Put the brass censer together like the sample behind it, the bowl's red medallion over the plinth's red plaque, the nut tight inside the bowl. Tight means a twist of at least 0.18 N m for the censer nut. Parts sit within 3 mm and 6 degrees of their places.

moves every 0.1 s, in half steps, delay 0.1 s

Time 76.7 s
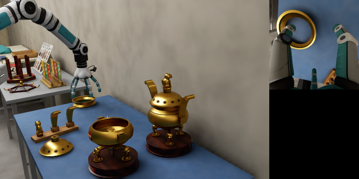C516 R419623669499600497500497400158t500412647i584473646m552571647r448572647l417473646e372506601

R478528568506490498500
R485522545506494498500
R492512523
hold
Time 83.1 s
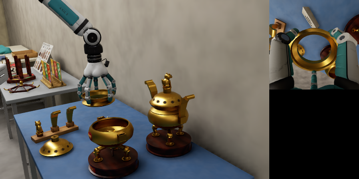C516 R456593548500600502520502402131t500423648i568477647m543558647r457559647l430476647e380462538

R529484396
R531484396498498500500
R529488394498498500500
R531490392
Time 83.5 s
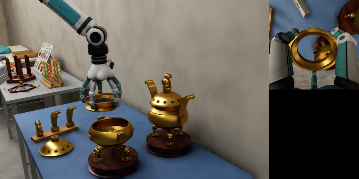C516 R464590525499600502523502403131t500423648i568477647m543558647r457559647l430476647e383464529

R529494394t500528501i457510495m477467497r521463497l545514496
R527504402
R522512416
R514516445
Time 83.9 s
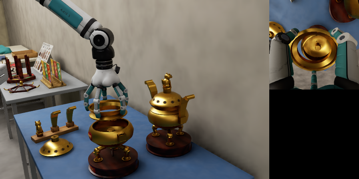C516 R471592501499600502523502403131t500423648i568477647m542558647r457558647l430476647e389471517

R506516474
R501508492498498498500
hold
hold
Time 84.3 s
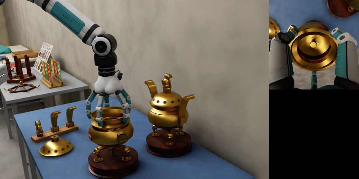C516 R472595497500600501524501403131t500423648i568477647m542557647r457558647l430476647e391473515

hold
Rm478467497r520463497
hold
R498494502
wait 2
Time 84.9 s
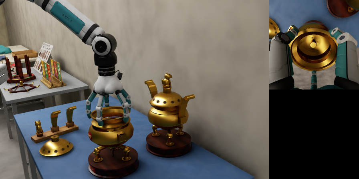C516 R472595497500600501524501403131t500423648i568477647m542557647r457558647l430476647e391473515

R496494500
hold
R496496500502500500500i456509496m478468498
R494500498504500502500
R492502497
R494504498
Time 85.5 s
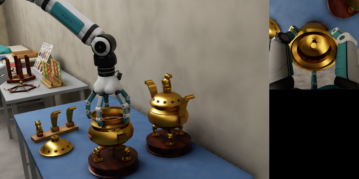C516 R472596498499600502524502403131t500423648i568476647m542557647r457558647l430476647e391474515

R496504500
R498506500
R498504500
R498502500
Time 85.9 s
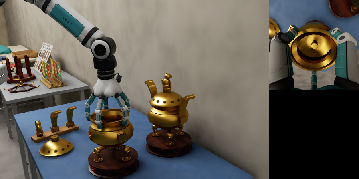C516 R471599497499600502524503403131t500423648i568476647m542557647r457558647l430476647e392475514

Rm479468498r519463498l545514496
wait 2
Rt500517502i473505500m487481501r512478501l528508501
R496496500t500503501i495501501m498497501r502496501l505501501
R496494500t500499500i500500501m500500501r500500501l500500501
Rm500500501
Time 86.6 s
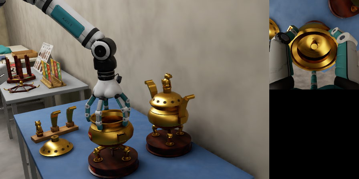C516 R471599497499600503524503403133t500422647i570476647m543558647r456559647l429475647e392475514

R498494500i499500500m499499500r500499500l501500500
R498494500t500500501i499500500m499499500r500499500l501500500
R498492500t500497500i501499500m501501500r498501500l498499500
Rt500494499i507498500m505507500r495506500l493499500
R498492500t500491499i512497500m508512500r493510500l489498500
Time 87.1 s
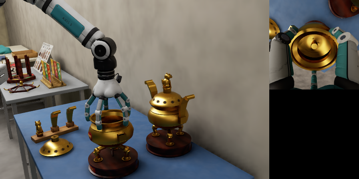C516 R471598497499600503524503403139t500419648i573475647m545561647r455562647l426474647e392475514

Rt500491499i514497499m508513499r492512499l488498499
Rt500494499i509498499m505508498r495508498
R498498498i503499499m501502499r498503499l497500499
Rm500500499r500500499
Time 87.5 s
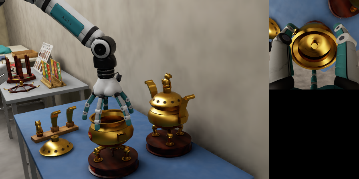C516 R471597497499600502524503403158t500409646i588471646m554575646r446574646l412471646e391474514

hold
R498496500t500504501i497501501m498497501r503497501l502501501
R498482500t500508501i494502501m496494501r504495501l505502501
R496468500t500511501i491503501m494492501r506492501l509503501
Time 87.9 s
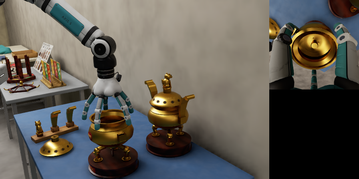C516 R471596497499600502524503403158t500412647i585472646m552572646r448572646l414473646e391474515

R489454509500500498500t500509500i490504500m494491500r506491500l510503500
R480450523500498496500t500508500i490504500m494492500r506491500l510503500
R463456551499496492500t500507500i490504500m494492500r506492500l510503500
R445468576497496490500t500506500i490503500m494492500r506492500l510503500
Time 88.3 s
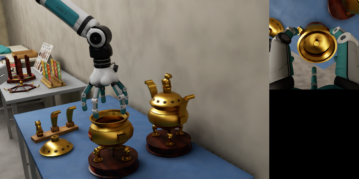C516 R468587501502600502525502403137t500423647i573476647m545562647r455562647l426476647e386468516

R436478587497500482500t500505500i489503500m493491500r507491500l511503500
R434486589498502476500t500506500i489503500m493491500r507491500l511503500
R432494589502504472500t500507500i489503500m493491500r507491500l511503500
R434498589504508470500t500508500i489504500m493491500r507491500l511504500
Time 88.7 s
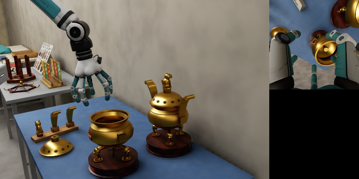C516 R453583523520598501524496403112t500432647i559481647m536550647r464550647l440480647e366453527

R437500580504508474500t500508500i489504500m493491500r507490500l511504500
R445502572507504482500t500508500i489504500m493490500r507490500l511504500
R458504555507502487500t500509500i489504500m493490500r507490500l511504500
R470504538506502494500t500509500i489504500m493490500r507490500l511504500
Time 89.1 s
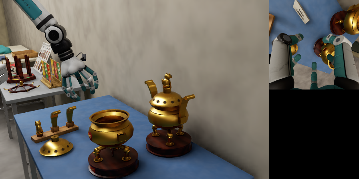C516 R443584538534594503519496402090t500440647i547485647m529540647r471540647l452484647e356448531

R483500521504500498500t500510500i494502500m497495500r503496500l511503500
Rt500510500i495501500m497495500r503496500l505501500
Rt500511500i496501500m498497500r502497500l504501500
hold
